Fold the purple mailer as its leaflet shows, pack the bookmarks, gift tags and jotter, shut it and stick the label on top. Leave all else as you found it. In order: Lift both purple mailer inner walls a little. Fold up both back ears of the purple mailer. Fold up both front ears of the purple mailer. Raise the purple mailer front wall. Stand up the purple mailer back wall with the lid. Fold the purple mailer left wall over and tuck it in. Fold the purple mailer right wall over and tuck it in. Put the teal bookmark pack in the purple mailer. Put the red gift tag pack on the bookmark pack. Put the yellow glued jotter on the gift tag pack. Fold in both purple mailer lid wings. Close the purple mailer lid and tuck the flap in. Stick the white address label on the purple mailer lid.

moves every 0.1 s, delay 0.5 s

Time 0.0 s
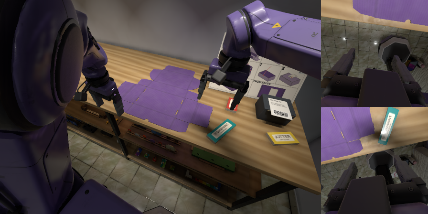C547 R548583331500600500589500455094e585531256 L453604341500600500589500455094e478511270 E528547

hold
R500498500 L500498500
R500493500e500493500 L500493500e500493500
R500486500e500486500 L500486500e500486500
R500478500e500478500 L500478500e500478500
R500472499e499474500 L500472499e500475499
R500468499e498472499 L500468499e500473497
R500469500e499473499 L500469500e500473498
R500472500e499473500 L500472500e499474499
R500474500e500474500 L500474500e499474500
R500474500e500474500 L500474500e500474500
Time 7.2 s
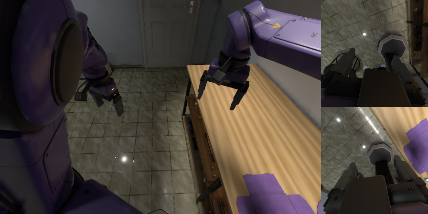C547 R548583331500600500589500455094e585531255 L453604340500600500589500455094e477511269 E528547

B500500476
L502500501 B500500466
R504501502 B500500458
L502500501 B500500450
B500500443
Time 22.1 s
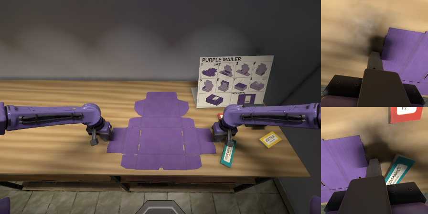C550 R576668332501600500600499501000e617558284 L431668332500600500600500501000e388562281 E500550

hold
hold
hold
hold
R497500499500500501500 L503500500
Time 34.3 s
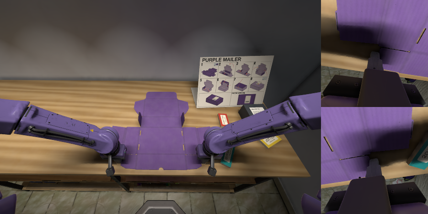C550 R553669306501600500600499501000e602548292 L454670305499600501600501501000e399553288 E500550

R489483500 L511484500
L508491500
R498502500 L502502500
R505513500 L496512500
R509520500 L491520500
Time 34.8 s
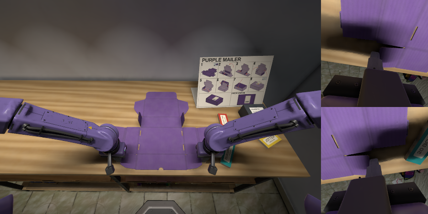C550 R552664306501600500600499501000e602544289 L455664305499600501600501501000e399550286 E500550

R511524500 L490524500
R508522500e504515507 L493522500e496516505
R504519500 L496519500
R499511500 L501511500
R496504500 L504505500
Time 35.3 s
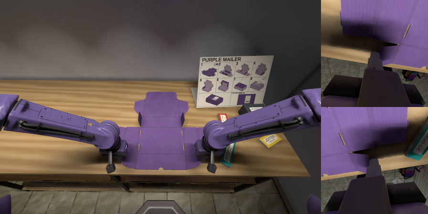C550 R551660306501600500600499501000e602542288 L457660305499600501600501501000e399548286 E500550

R495496500 L505497500
R495491500 L505491500
R493487500 L507486500
R491485500 L509484500
R488484500 L512484500
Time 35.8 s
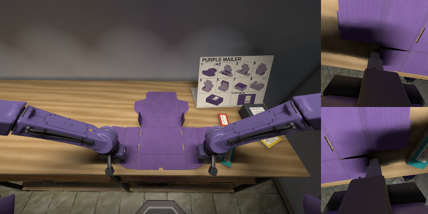C550 R553669306500600500600500501000e603547291 L454669305500600500600500501000e398553287 E500550

R486485500 L514485500
R483486500 L517486500e507493502
R481487500e493494501 L519487500e509494503
R478489500500500501500 L523488500e513495506
R475491500 L526491500e517495509
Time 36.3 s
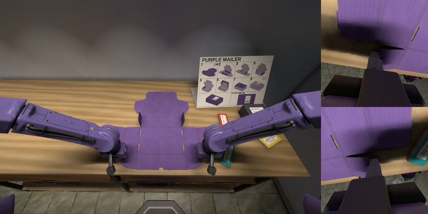C550 R552666306500600500600500501000e602545291 L456666305500600501600500501000e400551288 E500550

R473492501 L530492501e522495512
R469492501 L532493500e526495513
R466498500 L534498499e530499515
R465504500 L534505499e532504517
R468513500 L532514500e532509519
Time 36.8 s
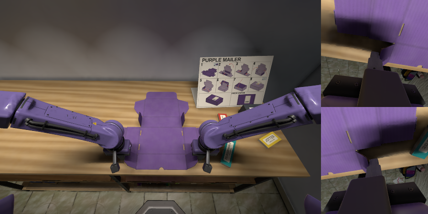C550 R545659306500600500600500501000e599541290 L462659305500600501600500501000e403547288 E500550

R471520500 L528520500e531515519
R478525500 L522525500
R484526500 L516525500
R491520500 L509520500
R496512500 L504512500
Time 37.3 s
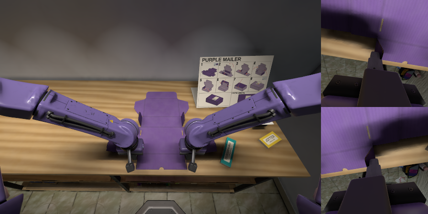C550 R532657306500600500600500501000e588540295 L476657305500600501600500501000e414546294 E500550

R501498500 L499499499
R505486500 L495487499
R514476500e523485487 L487476500e479485487
R523471500e533482481 L478470500e469482482
R533474499e540485478 L467474500e461485478
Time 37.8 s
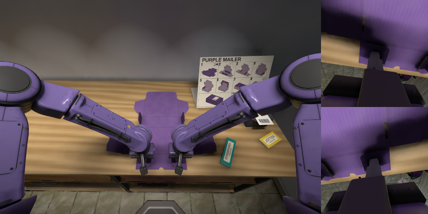C550 R523667306500600500600500501000e576547301 L485667305500600500600500501000e426552301 E500550

R539481499e541489477 L461481500e459489476
R537490499e536494480 L462490500e463495479
R532496498499497500500e531499483 L469493501499501501500
R526497491497485500500e531504485 L477484504499510501500
R522496481494470501500e535510484 L487472511500522501510
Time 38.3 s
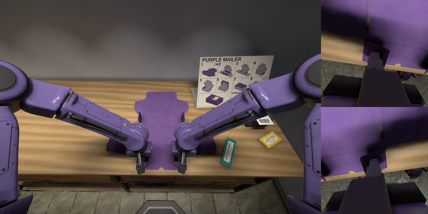C550 R526661306500600500600500501000e582543298 L481661305500600501600500501000e420548298 E500550

R514497474493456504500e535516486 L503470522500537501500
R505500470494447508500e534522488 L519477532500549501530
R498504470495442511500e529525491 L533487541500558501500
R494506473497441512500e522526495 L541494545500561500522
R491507474498441511500e515524500 L548503541500557500500
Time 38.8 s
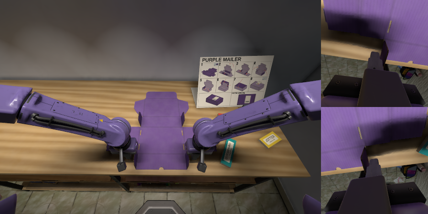C550 R541656305499600499600501506000e598540290 L467654305500600500600500498000e405545288 E500550

R487507477500443510500e504520507 L554511534500552500516
R480510485504449505500e484513521 L559521526500546500500
R475512497510458502500e470506528 L561528521500541499513
R478511508514473500500e469502525 L555535517501534499500
R485508514515486500500e479500515 L544540513501527499507
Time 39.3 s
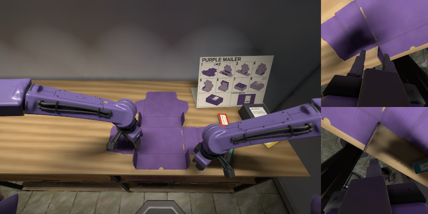C550 R543656293493599488568514572000e611549285 L474645319500600500575501433052e407549292 E500550

R492504512511495500500 L528542508501517499500
L515541503
L505533501
L500523500
L499512500
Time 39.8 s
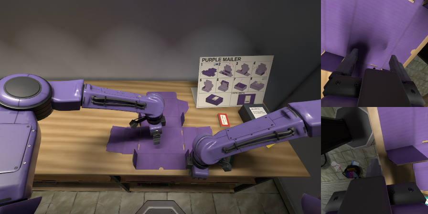C550 R536660288495599491503509600000e605554292 L498654331499600499516499401081e428563305 E500550

hold
hold
hold
hold
hold
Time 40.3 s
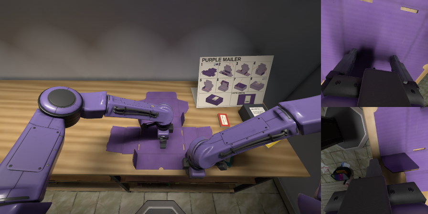C550 R534661291495600500498500600000e602554295 L506669334500600500501500400087e437574307 E500550

hold
R501500502
R501500503
hold
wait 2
R500500505
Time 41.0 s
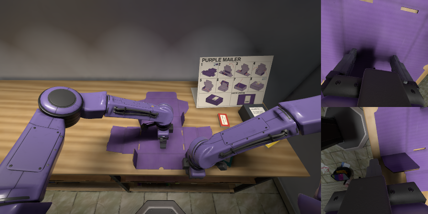C550 R534661292495600500499500600000e602554295 L506669334500600500501500400088e437574308 E500550

R499499509
R499496512
R499492512
R500489512
R500487512
R500486516
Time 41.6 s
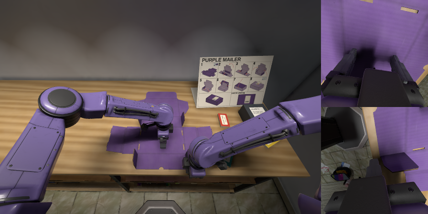C550 R534661292495600500499500600000e603554295 L506669334500600500501500400088e437574308 E500550

R500485519
R500485524e505496494
R500486528e504499496 L499508500
R500488531
R500492532
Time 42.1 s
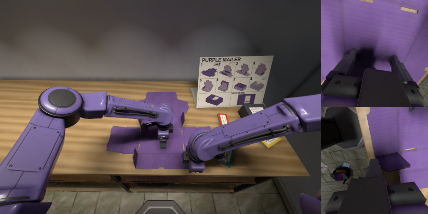C550 R534658297495600500499500600000e603552294 L506669334500600500501500400088e437574308 E500550

R501496532
R501500533
R501504533
R501508531e495510508 L499506500
R500510525e495511508 L498497499
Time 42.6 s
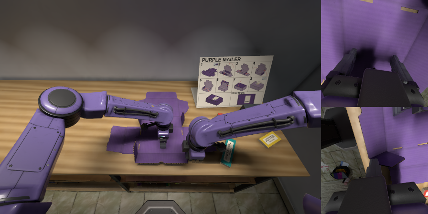C550 R534651305495600499499500600000e605550292 L506669334500600500501500400088e437574308 E500550

R500511519 L498484498500500498497
R500508511 L498463493500500495500e477481496
L501446485500500491480
L508448470500500487500
L516460458500500486484e472479491
